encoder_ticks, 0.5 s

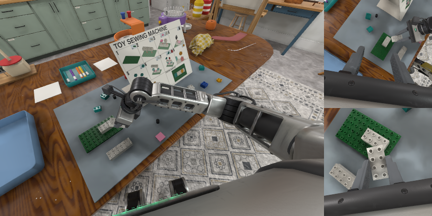R joints 50 16 -69 103 -128 70 1, 400 93 74, 16 54 -83, 96 -28 0, 31. L joints 45 75 -2 124 -77 98 5, 368 293 354, 44 -37 -82, -65 -76 0, 54. Torso joints 377. Base. Head -14 52. Camera 113 -18 483, 60 -15 -79, -24 -97 0
2611,2232,1267,3219,596,2845,2059,31,2558,2897,2025,3455,1176,3159,2105,54,377,0,0,2048,1891,2640

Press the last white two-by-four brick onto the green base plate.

2683,2131,1251,3066,773,2851,1789,0,2556,2897,2027,3455,1176,3159,2104,54,377,0,0,2048,1891,2640
